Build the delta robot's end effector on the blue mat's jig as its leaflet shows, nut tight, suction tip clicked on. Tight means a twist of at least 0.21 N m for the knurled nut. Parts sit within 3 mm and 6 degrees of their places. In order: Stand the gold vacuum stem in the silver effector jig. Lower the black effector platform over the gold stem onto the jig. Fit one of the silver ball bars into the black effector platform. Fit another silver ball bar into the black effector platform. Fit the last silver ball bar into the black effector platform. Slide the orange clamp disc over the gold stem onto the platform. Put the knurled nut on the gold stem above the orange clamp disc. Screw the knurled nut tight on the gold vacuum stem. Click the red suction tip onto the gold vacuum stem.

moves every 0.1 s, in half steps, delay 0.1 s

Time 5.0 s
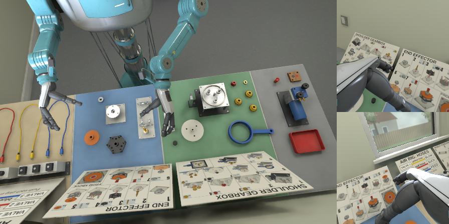C571 R400661302570551451445494416096t515488623i521606624m504606625e357658413 L477669297445557439425500567096t515512623i521394624m504394625e516640409

R592522452509502502500e533480424
R583520456507502502500e532476429
R573518463507502502500e528476438
R553514473e520478451
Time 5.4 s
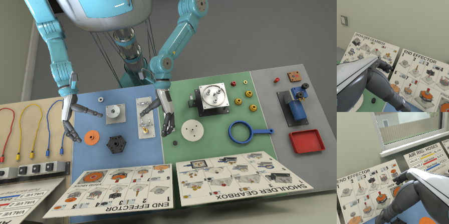C571 R419666292568555453444498417096t515488623i521606624m504606625e364654398 L477669297445557439425500567096t515512623i521394624m504394625e516640409

R534510482504500501500e509482464
R516504491e503490481
Re500498494
R500500500
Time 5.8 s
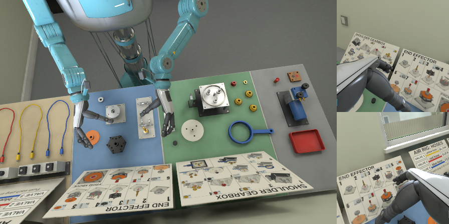C571 R428669288568557454444500417096t515488623i521606624m504606625e367651390 L477669297445557439425500567096t515512623i521394624m504394625e516640409

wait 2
L500498500
hold
Re498508499 Le503506497
R500498500e497514497 Le505510496
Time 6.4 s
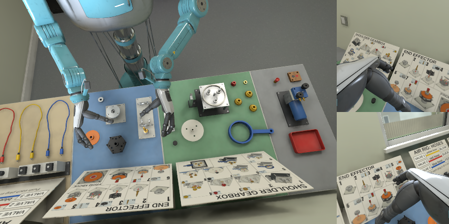C571 R428669288568557454444500417096t515488623i521606624m504606625e367651390 L477669297445557439425500567096t515512623i521394624m504394625e516641409

Re496518495 Le507514496
Re496520495 Le507516496
Re496524493 L500498500e509520495
Re498528492 Le510522493
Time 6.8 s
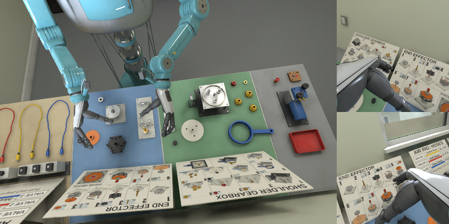C571 R428668288568557454444500417096t515488623i521606624m504606625e367654389 L477669297445557439425500567096t515512623i521394624m504394625e517643409

Re497530490 Le510524493
R500498500e497534490 Le512526490
Re499536488 Le512530490
Re500538485 Le511532489
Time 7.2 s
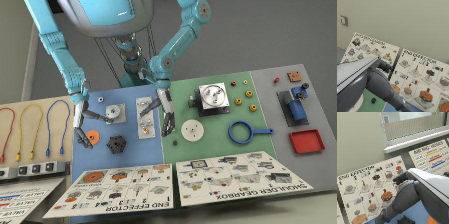C571 R428668288568557454444500417096t515488623i521606624m504606625e366660387 L477668297445557439425500567096t515512623i521394624m504394625e520648407

Re500538484 Le511532489
Re502538483 Le513530486
Re502538483 Le511530487
Re503536482 Le510532485
